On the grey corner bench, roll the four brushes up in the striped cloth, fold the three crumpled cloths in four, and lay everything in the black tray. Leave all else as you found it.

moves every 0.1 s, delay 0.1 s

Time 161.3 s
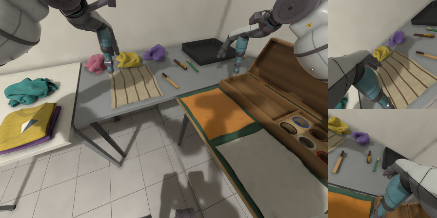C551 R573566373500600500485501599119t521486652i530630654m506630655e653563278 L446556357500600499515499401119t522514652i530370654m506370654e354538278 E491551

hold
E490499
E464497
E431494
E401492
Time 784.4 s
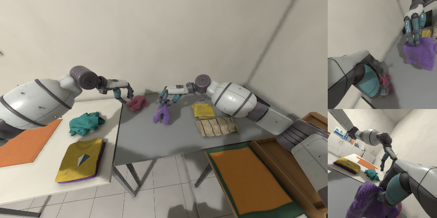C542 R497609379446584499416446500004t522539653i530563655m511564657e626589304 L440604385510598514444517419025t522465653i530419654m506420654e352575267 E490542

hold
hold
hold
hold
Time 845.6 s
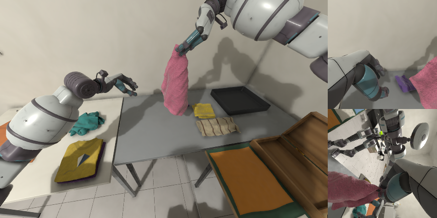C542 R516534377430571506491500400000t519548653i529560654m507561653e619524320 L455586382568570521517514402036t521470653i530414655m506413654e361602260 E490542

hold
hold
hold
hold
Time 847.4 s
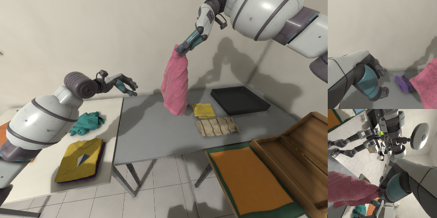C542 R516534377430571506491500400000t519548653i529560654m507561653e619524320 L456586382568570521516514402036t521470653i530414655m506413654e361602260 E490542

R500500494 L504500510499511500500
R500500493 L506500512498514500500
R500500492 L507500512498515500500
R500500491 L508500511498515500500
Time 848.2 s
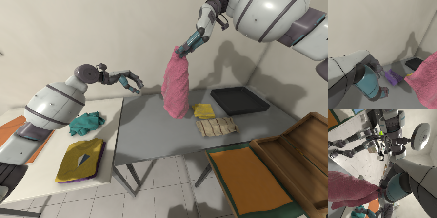C542 R515534371430571507491501400000t519548653i529560654m507561653e622525318 L461586389570571493479510403036t521470653i530414655m506413654e368597274 E490542

R499500491 L513499507498515500500
R499500491499499501500 L514500506498515500500
R500499491 L515500504498515501500
R500500491500499500500e505498496 L516501503499515502500
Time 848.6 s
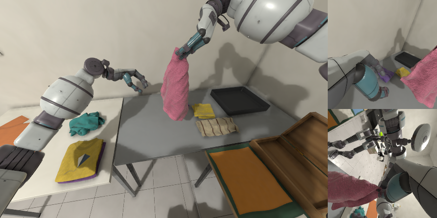C542 R515534367430571505492500400000t519548653i529560654m507561653e624526316 L466587391567570475459507409036t521470653i530414655m506413654e376594284 E490542

R500499491e505496496 L518502501499515502500e522491523
R499500490500499500500 L519504500499515501500e524490521
R499498491 L520501500499515501500
R500502491500499500500 L521507497498515502500
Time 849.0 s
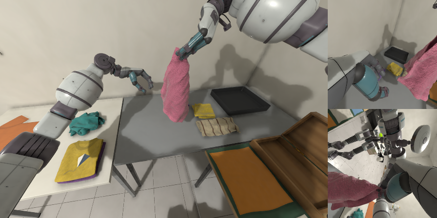C542 R515534363429571505493500400000t519548653i529560654m507561653e626525315 L474587391557571459437505422036t521470653i530414655m506413654e389590296 E490542

R500501491500499500500 L523506496498515502500
R500500491500499500500 L523504496499515502500
R499500492 L521505496499513501500
R499499493500499500500 L518505495499511501500
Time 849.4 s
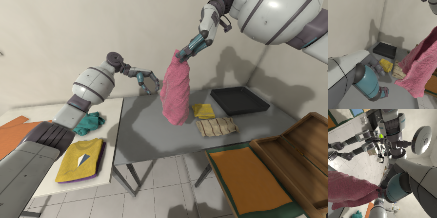C542 R515534359429571504495500400000t519548654i529560654m507561653e628526314 L482590389546571447423502436036t521470653i530414655m506413654e397587303 E490542

R499499495 L514504496499508501500
R500500496 L510503497499506501500
L505501499
R500500499 L502500500
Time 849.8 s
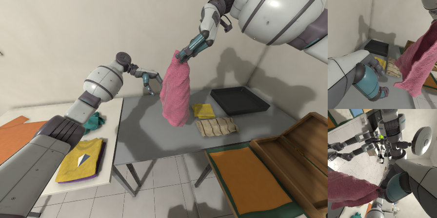C542 R515534357429571504495500400000t519548654i529560654m507561653e628526313 L488592387538571440415500447036t521470653i530414655m506413654e405585307 E490542

hold
hold
hold
hold
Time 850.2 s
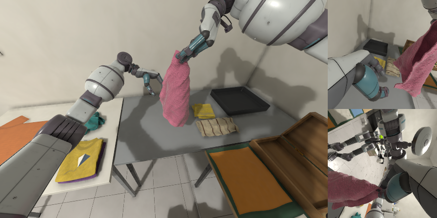C542 R515534357429571504495500400000t519548654i529560654m507561653e628526313 L489592387537571440415500447036t521470653i530414655m506413654e405585307 E490542

hold
hold
hold
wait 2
L501500497
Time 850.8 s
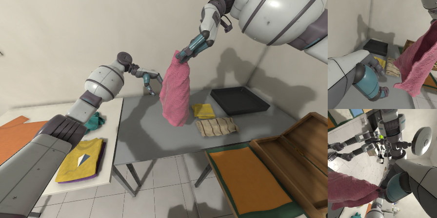C542 R515534357429571503495500400000t519548654i529560654m507561653e628526313 L489592387537571440415500447036t521470653i530414655m506413654e405585307 E490542

L502501494
L503502491
L504502488
L504502487
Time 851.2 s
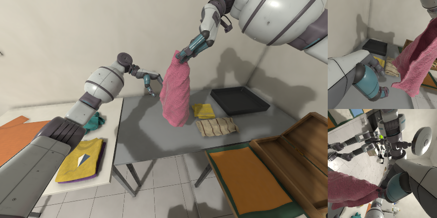C542 R515534357429571503495500400000t519548654i529560654m507561653e628526313 L490592384537571440415500447036t521470653i530414655m506413654e404587306 E490542

L504502487
L504502487
L503503487e491506493
L503503487500500500500
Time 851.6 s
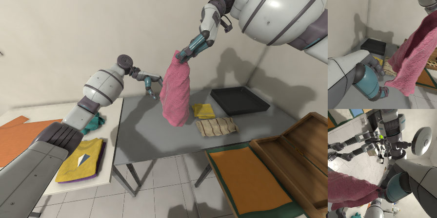C542 R515534357429571503495500400000t519548654i529560654m507561653e628526313 L491593378537571440415500447036t521470653i530414655m506413654e402590303 E490542

L502502487
L502502488
L502501490
L502501493
